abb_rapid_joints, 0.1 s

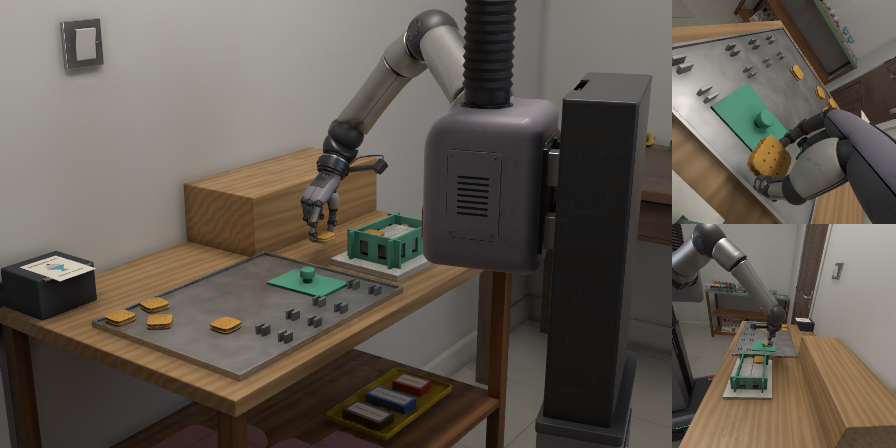R joints 136 44 -14 85 17 -56 -128, 436 -350 883, 1 0 -100, 24 97 0, 24, tips 13 14 104, 13 64 105, 6 37 53, -8 35 48. Torso joints 767. Base. Camera -209 1184 1421, 36 -89 -30, -93 -37 -1
MoveAbsJ [135.9,44.1,-13.6,84.8,17.5,-56.4,-128.0], vmax, fine, tool0;
g_MoveTo 23.7;
Set_thumb [12.8,14.2,104.2];
Set_index [12.7,63.8,105.1];
Set_middle [5.7,37.1,53.1];
Set_ring [-8.3,35.0,47.9];
Set_torso [766.7];
Set_base [0.0,0.0,0.0];

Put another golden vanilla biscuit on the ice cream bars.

MoveAbsJ [142.3,48.2,-23.2,80.8,15.2,-64.2,-131.4], vmax, fine, tool0;
g_MoveTo 8.7;
Set_thumb [13.6,25.9,102.3];
Set_index [13.8,52.1,103.3];
Set_middle [5.7,37.4,53.0];
Set_ring [-8.3,35.2,47.4];
